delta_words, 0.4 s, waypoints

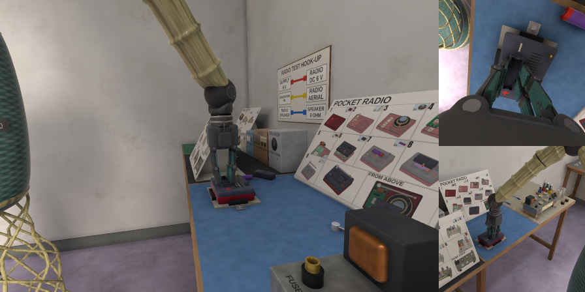R 5 179 605, 0 100 1, 98 0 18, 25. Camera 239, -1 15 99, 100 5 0

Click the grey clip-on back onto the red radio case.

R right 0 tipaway 0 open 11
